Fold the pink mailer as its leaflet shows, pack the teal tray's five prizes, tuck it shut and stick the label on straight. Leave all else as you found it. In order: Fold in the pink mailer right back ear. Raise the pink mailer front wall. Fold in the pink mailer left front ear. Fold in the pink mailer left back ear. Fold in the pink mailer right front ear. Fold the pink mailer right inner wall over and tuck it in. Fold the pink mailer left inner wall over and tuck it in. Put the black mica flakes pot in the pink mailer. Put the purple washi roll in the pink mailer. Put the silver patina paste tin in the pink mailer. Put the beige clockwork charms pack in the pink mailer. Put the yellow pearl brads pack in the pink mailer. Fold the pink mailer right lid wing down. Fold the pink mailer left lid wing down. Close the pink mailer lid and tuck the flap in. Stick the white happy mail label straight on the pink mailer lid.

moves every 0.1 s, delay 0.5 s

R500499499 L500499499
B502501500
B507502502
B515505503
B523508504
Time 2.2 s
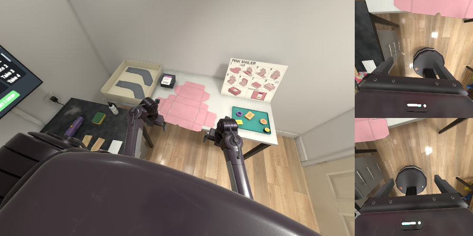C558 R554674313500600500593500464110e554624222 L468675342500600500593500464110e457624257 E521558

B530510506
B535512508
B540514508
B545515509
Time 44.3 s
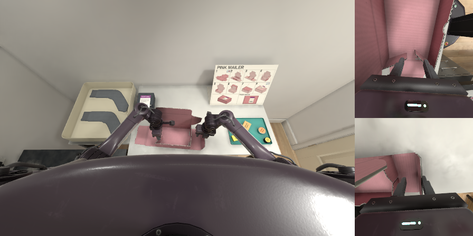C563 R541702317491600501599510490027e587614253 L472698319500600491491491401051e428616264 E500563

hold
hold
R497493502500500498500
R495484503500500496500
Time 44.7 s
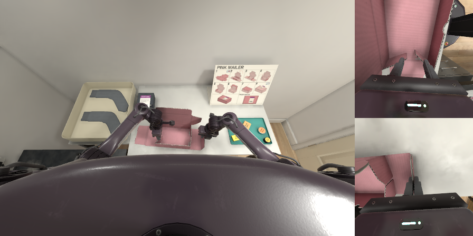C563 R544705317488599501599512490003e588614253 L472698319500600491491491401052e428616264 E500563

R491478503500500494500
R487476503500500494500
R482475503500500495500
R478476503500500496500
R473479503500500497500 L498510497500500500500
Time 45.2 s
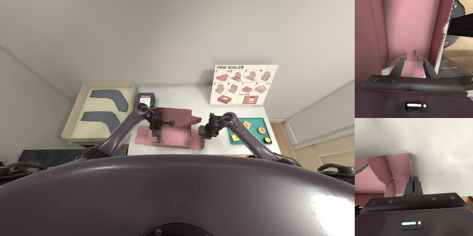C563 R543703317490599500599510490003e587614253 L472698319500600491491491401052e428616264 E500563

R471483504501501497500
R468489504501501497500e460509500
R469493504501500498532e458510490
R479498501e477506491
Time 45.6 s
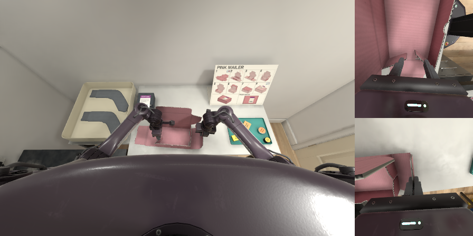C563 R540694318499600500600501491003e583615255 L472698319499600492491492401052e427617264 E500563

R492501500e498502496
Re505500498
hold
hold
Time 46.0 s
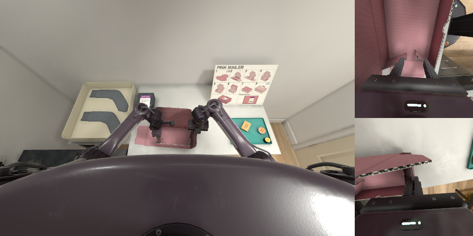C563 R528686320507600499599493491003e562620258 L472698319499600492491492401052e427616264 E500563

R495500499500500501511
R480502501500500507500e504499498
R467504503501500513500e507499498
R471508503501501510500
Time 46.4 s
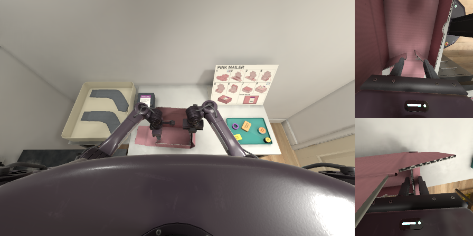C563 R525686320507600499599493491035e562620257 L472698319499600491491491401052e428616264 E500563

R482511502501500505500
R491514501
R497515500501500502484
R503509500
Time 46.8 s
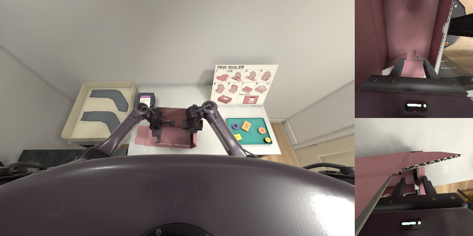C563 R519687320500600500600500490046e563620256 L473698319500600491491491401052e428616264 E500563

R507503499500500501468
R506501499
R502501499
hold
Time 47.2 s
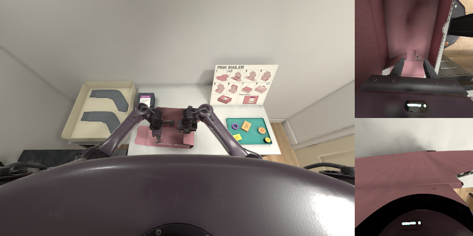C563 R512692321493600501599507491046e566619258 L473698319500600491491491401052e428616264 E500563

hold
hold
R500501499499500497522
R503502499498500484500
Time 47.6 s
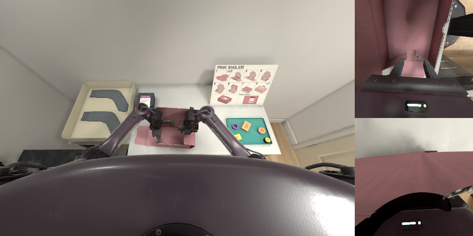C563 R514693321491600501599509490026e568619257 L472698319499600491491491401052e428616264 E500563

R506501499497500473540
R508499499498500480540
R510498499500500494539
R514499499501500503500 L499507498
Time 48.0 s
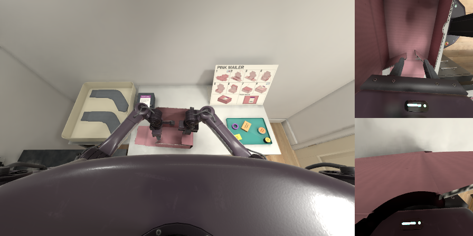C563 R514693321492600501599508490014e567619258 L472698319499600491491491401052e428616264 E500563

R514500499501500505516 L500504499
R509500499500500503500
hold
L500504499
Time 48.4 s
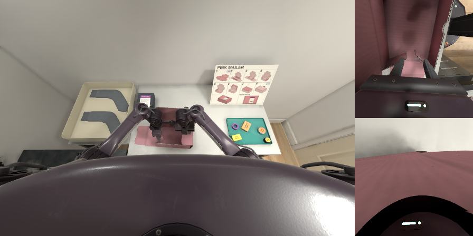C563 R518694320518598498598482491048e561619261 L473698319500600491491491401052e429616264 E500563

hold
hold
hold
R499507502504500513497 L500503499
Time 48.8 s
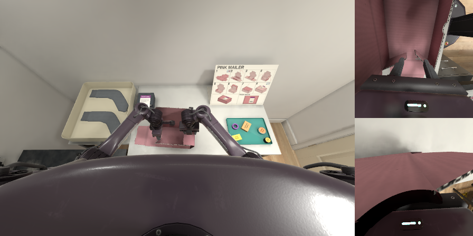C563 R522693319513599499599487491068e564619258 L472698319499600491491491401052e428616263 E500563

R497512503508499523483 L500501499
R497509502509498518500
R495504500507499508472
R495501499504500502500
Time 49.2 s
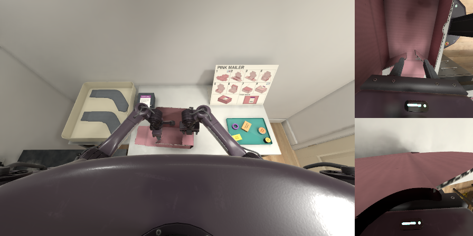C563 R522693319513599499599487491070e564619258 L473698319499600492491492401052e428617263 E500563

hold
R498501499
R499502499501500500494
R500507499507500497500
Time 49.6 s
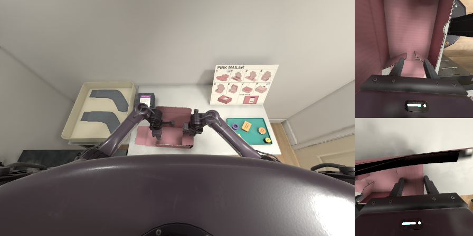C563 R520696321490599509599511492048e577617255 L472697319499600492491492401053e428617263 E500563

R500512499513501494490
R501514498515501494500
R501514498516500496490
R503513498516500497500
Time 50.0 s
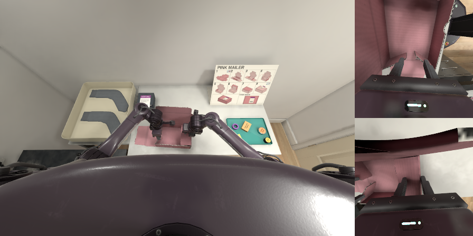C563 R520697321490599512599511492034e580617253 L473697319499600492491492401053e428617263 E500563

R504515497515501497494
R506520496513502493500
R506523497511502491500
R506520498506501493500
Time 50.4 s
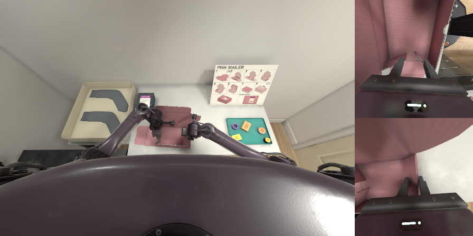C563 R521701321499595532600504492020e588613256 L472697319499600492491492401053e428617263 E500563

R505515498
R504513497
R505512496499500499492
R505512496500500498492
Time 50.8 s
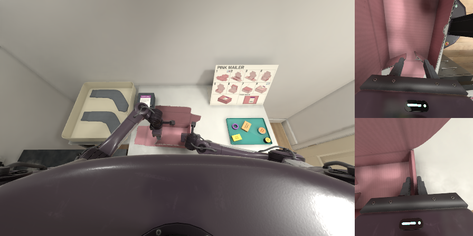C563 R522707320507586551600498490017e588611262 L473697319499600492491492401053e428617263 E500563

R505510497501500498492
hold
hold
R504509498502499498493
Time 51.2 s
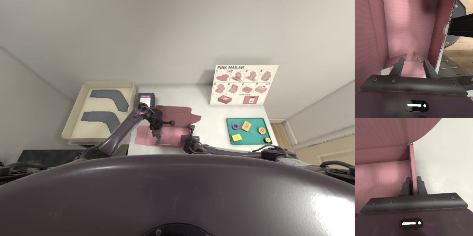C563 R522710320508585552599497490017e586612262 L473697319499600492491492401053e428617263 E500563

R504510498502499498494
R504514497502500498494
R505518496502500497509
R505520496
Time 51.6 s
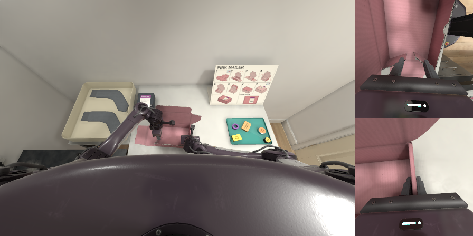C563 R522710320508586551599497490013e586612262 L473697319499600492491492401053e428617264 E500563

R505520496
R505519495
hold
R505518496
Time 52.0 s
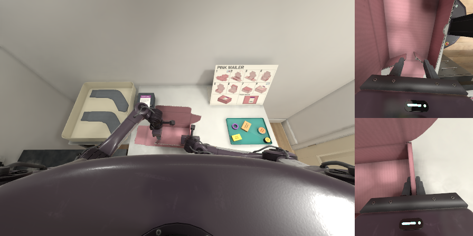C563 R523711321507586551599497490011e585613262 L473697320499600492491492401053e428617264 E500563

R505518496 L500501499500497500505
L498488499500483500500
R505517497 L494476501500466500513
R504512498 L477479510501453501500
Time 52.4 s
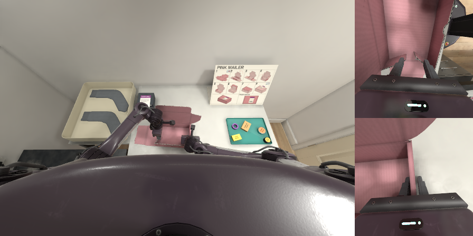C563 R523712320507587549600497491020e585613261 L473697320499600492491492401053e429617264 E500563

R503507499e494500507 L459492518501447501520e505505485
R503507499 L446506518500445500500e504506477
L441518511500444500507e496504475
L444527505500445501500
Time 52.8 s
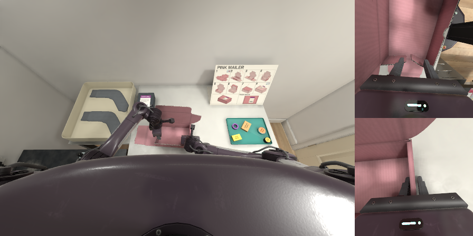C563 R523712320507587548600497491020e585613261 L472694319501600492509492401053e430617262 E500563

L451530505501450502500
R502508498 L470520504501469502500
L490507502501489501500
hold
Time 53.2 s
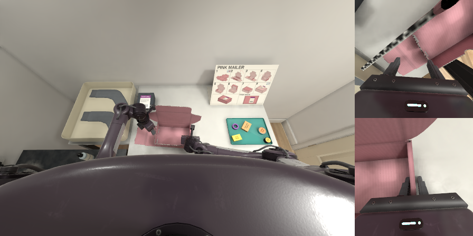C563 R523711319508587549599496491020e586612261 L450694326506600495584492446080e432620251 E500563

hold
hold
hold
L502519498
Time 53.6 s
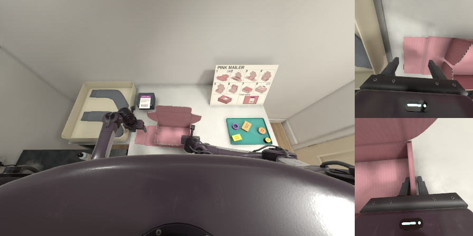C563 R523711320508586550599495491020e586612262 L437702328506600499599494491080e429620248 E500563

L504536497
L502529498
L502512500
L506503499
L510501498
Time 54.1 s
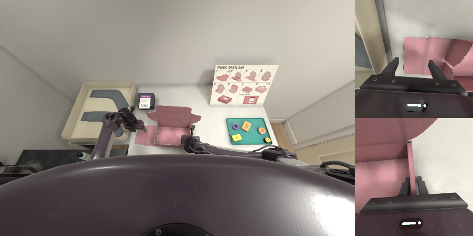C563 R523711320508586550599496491020e586612262 L437703328506600499599494492080e427620249 E500563

L509501498
L505501498500500499500
hold
hold
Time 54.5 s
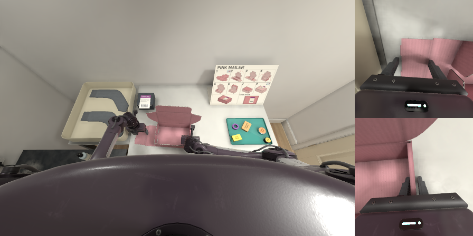C563 R523711320508586550599496491020e586612262 L438713327506600499600494492081e426619251 E500563

L505501498
L506499498
L507494498
L508488498
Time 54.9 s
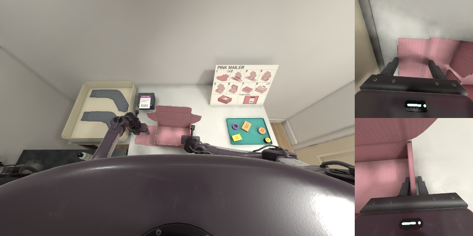C563 R523711320508586550599496491020e586612262 L440713327505600500600495492081e426619250 E500563

L511481498
L515476498
L520477497
L520482497
L506498498
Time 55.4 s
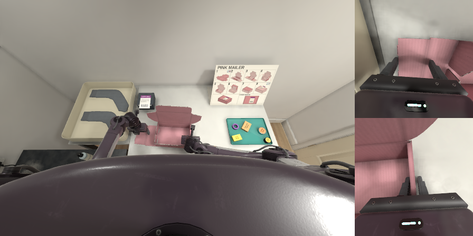C563 R524711319508586550599496491020e586612262 L440711327505600500600495492083e427620249 E500563

L490515499
L484527500
L486530500
L492519499
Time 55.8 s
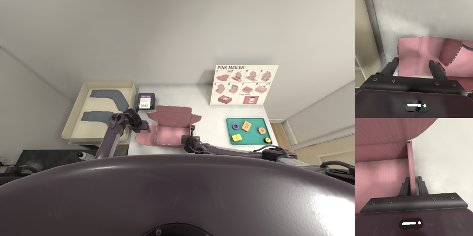C563 R523711320508586550599496491020e586612262 L445701327504600500600496492082e431621246 E500563

hold
L500499500
hold
hold
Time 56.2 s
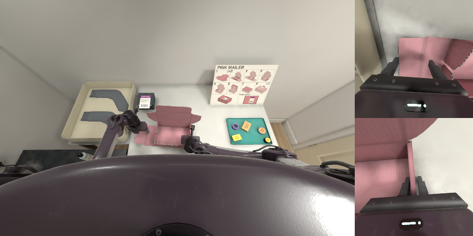C563 R523711320508586550599496491020e586612262 L439710327506600499599494492080e427620249 E500563

hold
L505502501
L509501503
L510491502
L510481499
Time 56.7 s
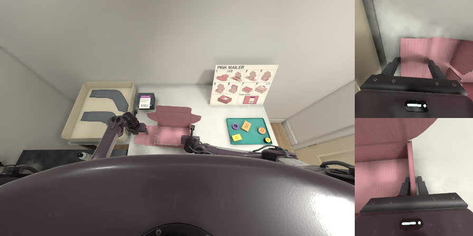C563 R523711320508586550599496491020e586612262 L438712327506600499599494492080e426620250 E500563

L514478498
L516479498
L518482498
L518486497500500499483
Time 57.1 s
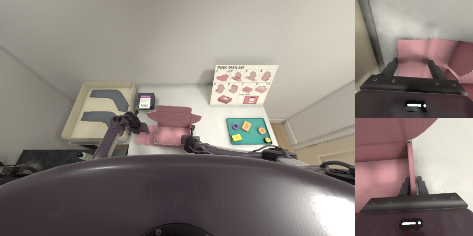C563 R523711320508586550599496491020e586612262 L441711328506600499600494492081e427620250 E500563

L515490498
L510494498500500499465
L504501499500500498500
L499509499500500497460
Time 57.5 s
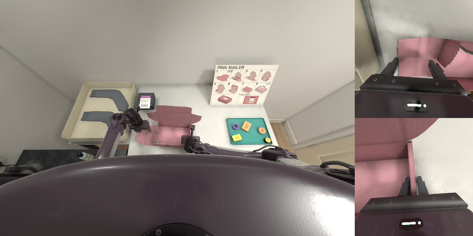C563 R523711320508586550599496491020e586612262 L446701328506600499600494492081e431621247 E500563

L496513499500500497472
L494514499500500497471
L493511500
L492509500499500498485
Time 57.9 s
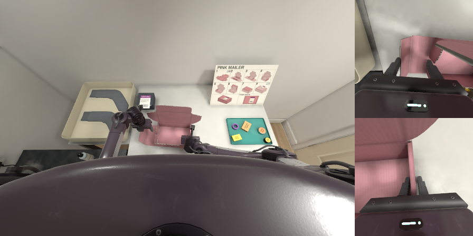C563 R523711320508586550599496491020e586612262 L450699327507600500599493492055e434622246 E500563

L494503501500500498500
hold
hold
hold
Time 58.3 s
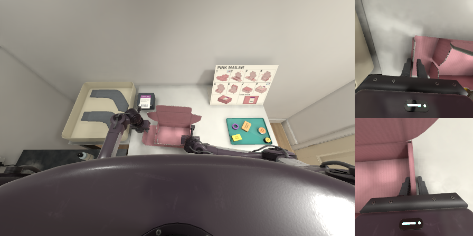C563 R523711320508586550599496491020e586612262 L447704327510599499599489492012e432621248 E500563

hold
L502492500500500502500
L504483501500500505500
L508478501501500506500
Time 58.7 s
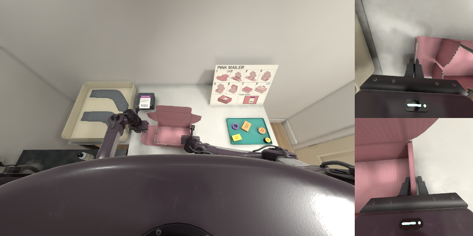C563 R523711320508586550599496491020e586612262 L445705328513599499599487492002e432621249 E500563

L512476500501500506500
L517476499500500505500
L520478498500500504500
L524481498500500504500
L527484497500500504500
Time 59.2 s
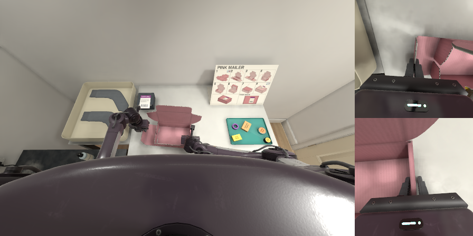C563 R523711320509586550599496491020e586612262 L447699328506600499599494491002e433621247 E500563

L529489497501500503500
L528493498501500503532
L518497498
L507500499
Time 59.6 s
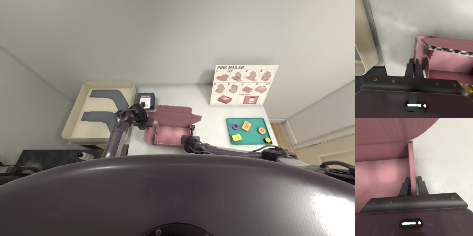C563 R523711320509586550599496491020e586612262 L455690327498600500600502491002e437622245 E500563

L502501500
hold
hold
hold
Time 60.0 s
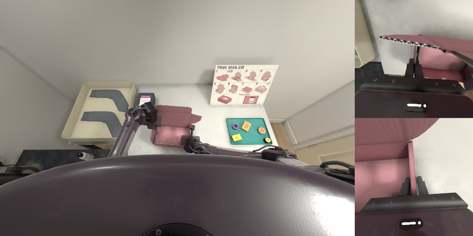C563 R523711320508586550599496491020e585612262 L464686326492600500599508491002e438622246 E500563

hold
hold
hold
L503500499500500499511
L518502498499500492500
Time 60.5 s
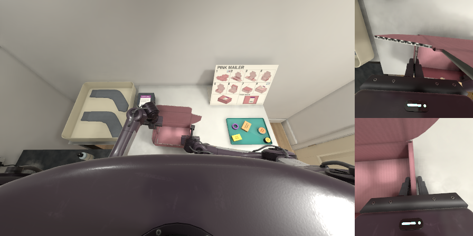C563 R523711320508586550599496491020e586612262 L465686326492600500599508491003e439622246 E500563

L533504497499500486500
L530508497499500490500
L517512498
L508514499500500498500
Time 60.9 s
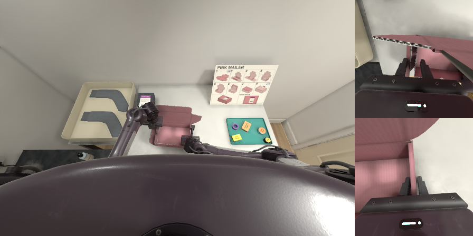C563 R523711320508586550599496491020e586612262 L465686326493600501599507491041e439622246 E500563

L502514499500500498484
L496510499
L492504500500500499468
L494501500
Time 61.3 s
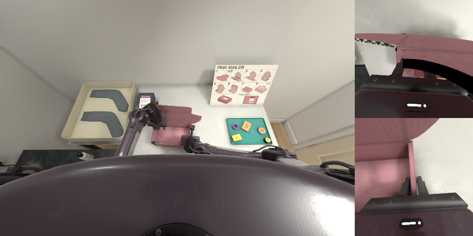C563 R523711320508586550599496491020e585612262 L476689325507600499599493491046e444622246 E500563

hold
L500500499500500500500
L500501499500500503522
L497501500501500515500
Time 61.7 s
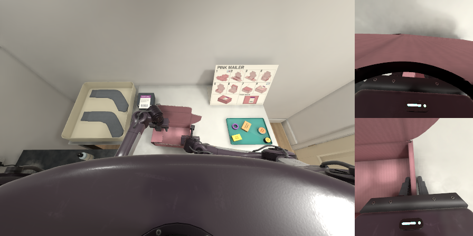C563 R523711320508586550599496491020e585612262 L477693325508600499599492491045e442622246 E500563

L493501500502500527540
L489500500502500520540
L488499500501500506535
L487499500500500497500
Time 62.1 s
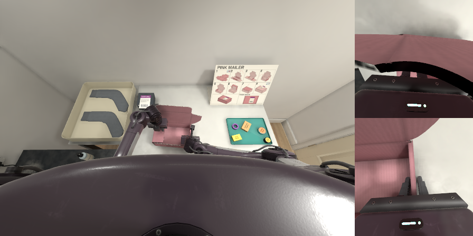C563 R523711320508586550599496491020e585612262 L475693326508600499599492491013e442622246 E500563

L487500500500500494510
L491500500
hold
hold
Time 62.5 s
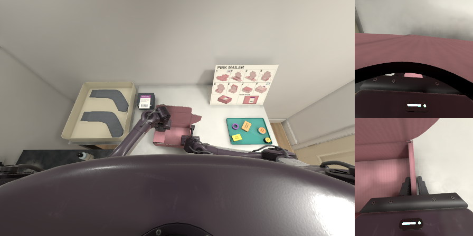C563 R523711319508586550599496491020e585612262 L472694326481598502598519491051e434621253 E500563

hold
L502507500501501487497
L503512501503501475483
L503509500506500481500
